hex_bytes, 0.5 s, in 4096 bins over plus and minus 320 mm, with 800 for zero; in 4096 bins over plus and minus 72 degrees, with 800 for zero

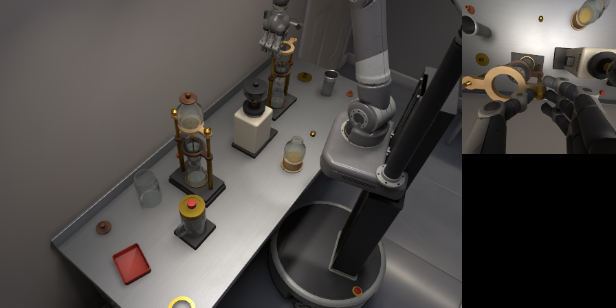R 193 910 1337, 0 100 0, -58 0 -81, 20, tips 0 -21 175, 30 15 176, 0 22 178, -30 16 176. Base. Camera 2064, 1 77 64, 100 -1 0

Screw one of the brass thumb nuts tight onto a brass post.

8058048048007FCE08F7B8007FB8068008008008007F27FE800800800800800800
